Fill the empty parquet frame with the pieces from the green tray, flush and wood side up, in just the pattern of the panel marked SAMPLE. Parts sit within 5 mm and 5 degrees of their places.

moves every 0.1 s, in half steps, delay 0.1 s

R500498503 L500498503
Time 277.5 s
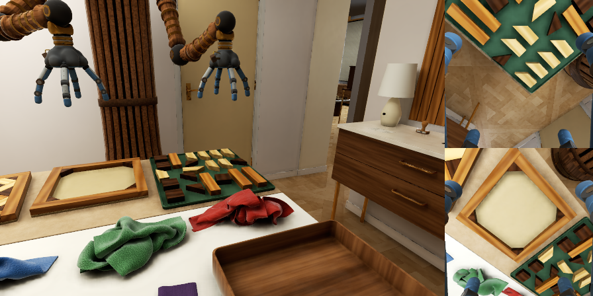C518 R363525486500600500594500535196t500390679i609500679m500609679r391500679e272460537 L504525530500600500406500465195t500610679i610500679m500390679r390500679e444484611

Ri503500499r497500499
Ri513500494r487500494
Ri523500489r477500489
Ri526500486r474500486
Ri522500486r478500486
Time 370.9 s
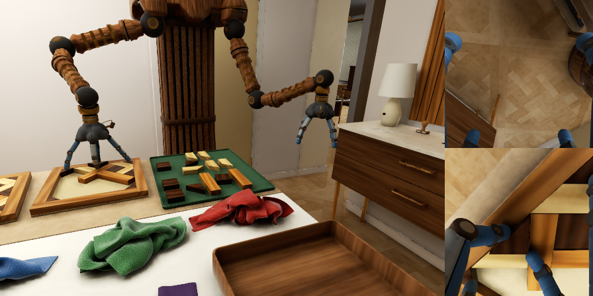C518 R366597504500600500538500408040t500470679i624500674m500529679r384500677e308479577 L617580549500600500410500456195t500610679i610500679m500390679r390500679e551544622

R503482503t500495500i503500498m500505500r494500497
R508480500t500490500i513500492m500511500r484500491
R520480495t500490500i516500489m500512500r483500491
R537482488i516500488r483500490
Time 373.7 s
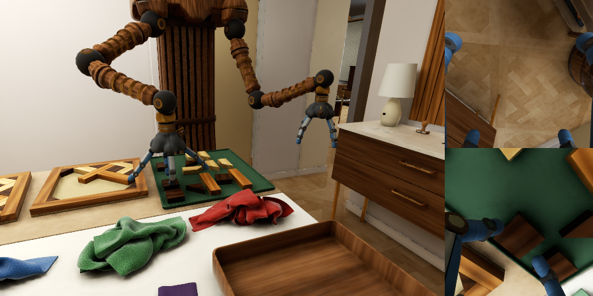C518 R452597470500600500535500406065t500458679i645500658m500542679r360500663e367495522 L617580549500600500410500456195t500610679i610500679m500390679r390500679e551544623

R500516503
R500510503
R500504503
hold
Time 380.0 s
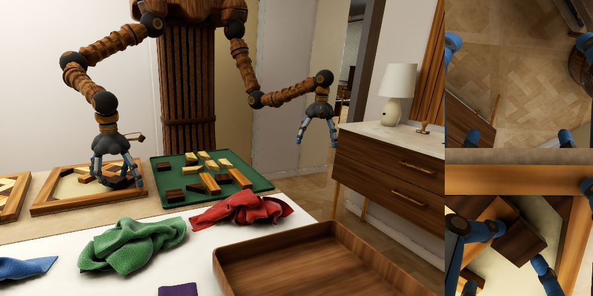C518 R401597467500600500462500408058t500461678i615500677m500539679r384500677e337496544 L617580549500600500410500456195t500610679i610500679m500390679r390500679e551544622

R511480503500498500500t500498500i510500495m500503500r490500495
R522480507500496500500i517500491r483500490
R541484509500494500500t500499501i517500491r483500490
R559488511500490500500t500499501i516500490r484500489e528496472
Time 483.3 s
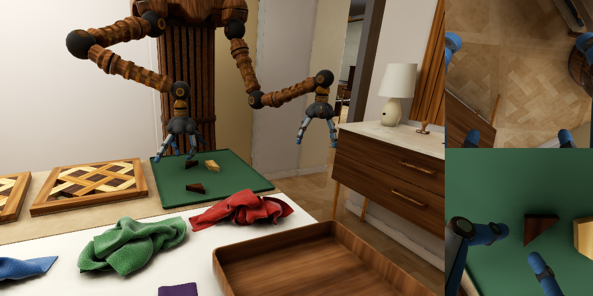C518 R459593520500600500579500439046t500467679i646500658m500533678r354500657e364479517 L617580549500600500410500456195t500610679i610500679m500390679r390500679e551544623

R515514513
R504508507
hold
hold
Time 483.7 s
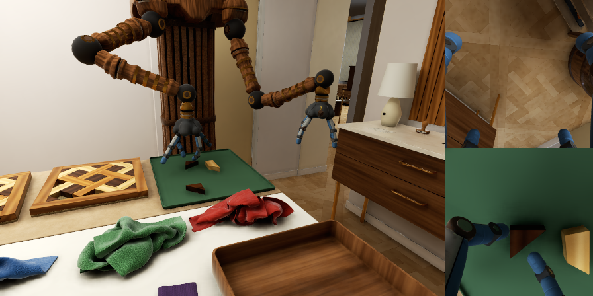C518 R463595523500600500579500439046t500467679i646500658m500533678r354500657e368483517 L617580549500600500410500456195t500610679i610500679m500390679r390500679e551544623

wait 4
R499500501
hold
hold
R500500503
R501506501
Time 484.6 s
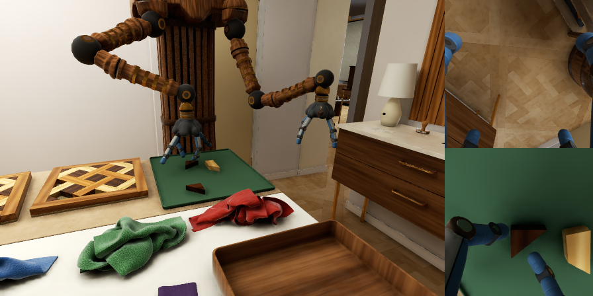C518 R463595523500600500579500439046t500467679i646500658m500533678r354500657e368483517 L617580549500600500410500456195t500610679i610500679m500390679r390500679e551544623

R501514501
R500520503
R500524503
R500520503
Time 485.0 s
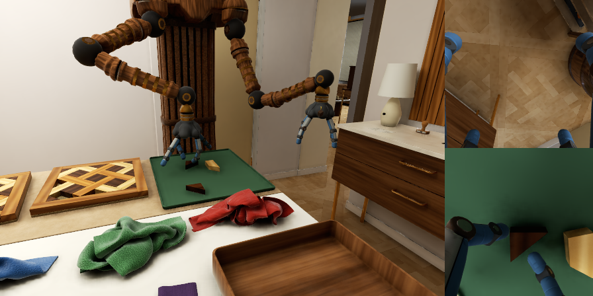C518 R463599523500600500579500439046t500467679i646500658m500533678r354500657e368484517 L617580549500600500410500456195t500610679i610500679m500390679r390500679e551544623

R500512503
hold
hold
hold
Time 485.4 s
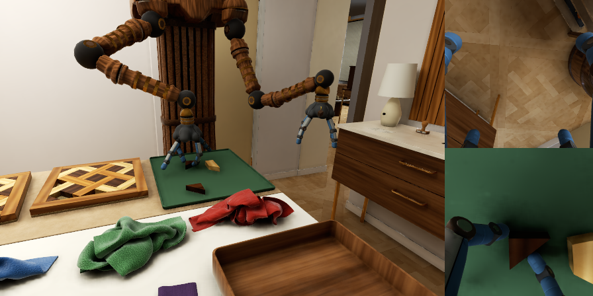C518 R463602523500600500579500439046t500467679i646500658m500533678r354500657e369487518 L617580549500600500410500456195t500610679i610500679m500390679r390500679e551544623

R499500501500502500500t500504500m500496500
hold
Rt500504500m500496500
R501498501t500501500m500499500
Rt500504498i498500501m500494497r502500502
Rt500508496i495500505m500487494r507500506
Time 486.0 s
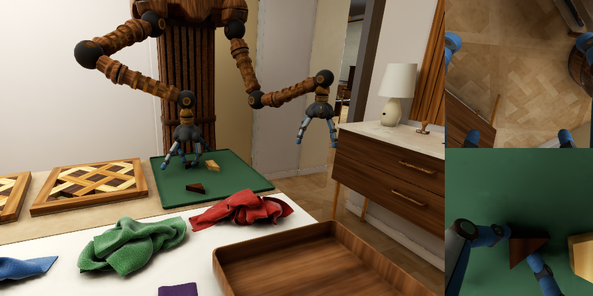C518 R463602523500600500578500438040t500471679i646500658m500530679r354500657e369487518 L617580549500600500410500456195t500610679i610500679m500390679r390500679e551544623

Rt500511494i492500506m500483491
Ri492500506m500484493r508500506
R500494503t500511495i492500506r508500506
R500484503i492500506r508500506e505488493
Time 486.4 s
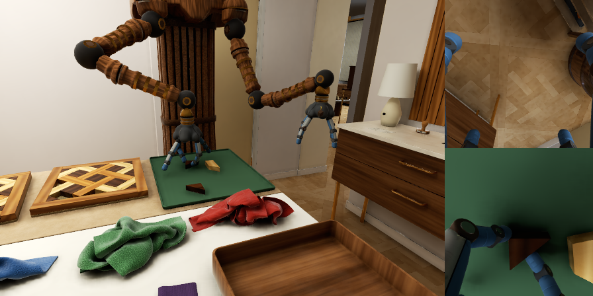C518 R463602523500600500578500438037t500472678i638500664m500528678r361500663e369487518 L617580549500600500410500456195t500610679i610500679m500390679r390500679e551544623

R499474501i492500505r508500505
R499466501i492500505r508500505
R496466498i492500505m500484492r508500505
R489470491500502500500i492500505r508500505
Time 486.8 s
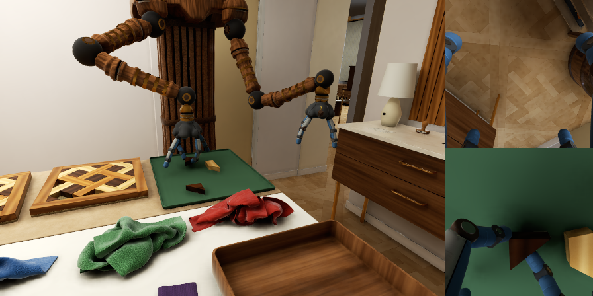C518 R463597523500600500578500438037t500473678i629500670m500528678r371500670e368483517 L617580549500600500410500456195t500610679i610500679m500390679r390500679e551544623

R477474478500504500500i491500505r509500505
R463478466500506500500
R450484451500510500500e463472510
R436490436500514500500t500510495i496500502r504500501e456468514
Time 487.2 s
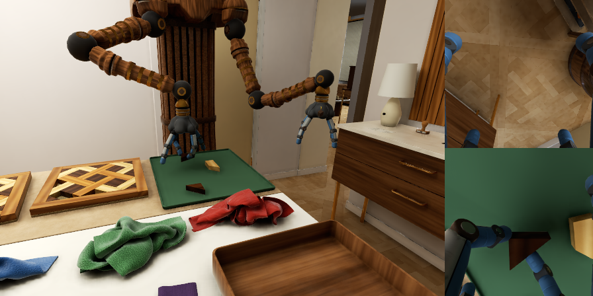C518 R458591518500600500577500436037t500472678i620500675m500528678r380500675e362479518 L617580549500600500410500456195t500610679i610500679m500390679r390500679e551544623

R424494426500516500500
R421496423500516500500
R420498421500516500500e459482521
R420498421499516501500e467482517
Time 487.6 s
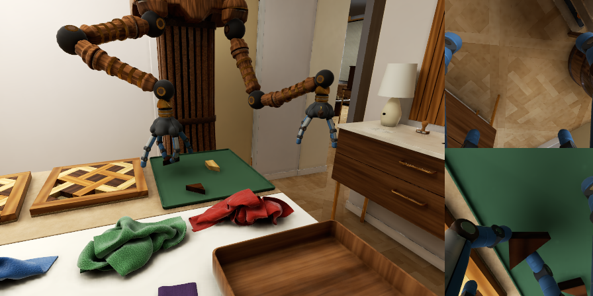C518 R442590502500600500569500427037t500472678i616500677m500528678r384500676e351473523 L617580549500600500410500456195t500610679i610500679m500390679r390500679e551544623

R421498423499516501500e474490516
R421498423499516501500e477494516
R420498421497516500500e480492513
R421498423497516500500
